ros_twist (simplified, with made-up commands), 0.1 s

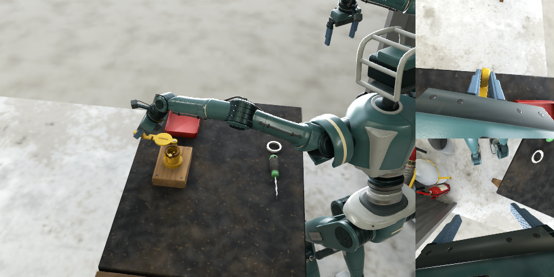R 401 -107 1216, 0 0 -100, 0 100 0, 110. L 509 702 974, 39 40 -83, 72 -69 1, 18. Base. Camera -789 1152 2204, 64 -37 -68, -48 -88 2

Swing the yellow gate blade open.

right_twist: {linear: {x: 0.000, y: 0.000, z: 0.000}, angular: {x: 0.00, y: 0.00, z: 0.00}}
right_gripper: {position: 0.110}
left_twist: {linear: {x: 0.005, y: -0.011, z: 0.004}, angular: {x: 0.05, y: -0.02, z: -0.11}}
left_gripper: {position: 0.000}
cmd_vel: {linear: {x: 0.000, y: 0.000}, angular: {z: 0.00}}
